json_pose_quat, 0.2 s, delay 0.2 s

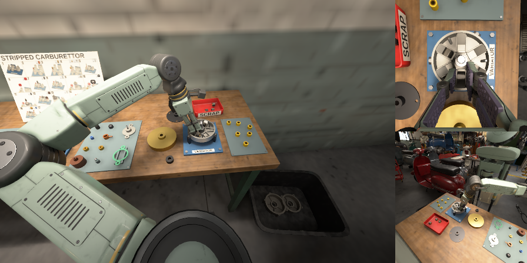R 653 -33 83, 0 -32 -95, -100 -1 0, 18. Base. Head -5 46. Camera 236 -7 483, 69 -6 -72, -9 -100 0
{"arm": {"position": [0.653, -0.033, 0.083], "rotation": [0.115, 0.700, -0.695, 0.116], "gripper": 0.018}, "base": [0.000, 0.000, 0.000], "head": [-0.091, 0.809]}

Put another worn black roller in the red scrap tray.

{"arm": {"position": [0.653, -0.033, 0.079], "rotation": [0.115, 0.700, -0.695, 0.117], "gripper": 0.011}}
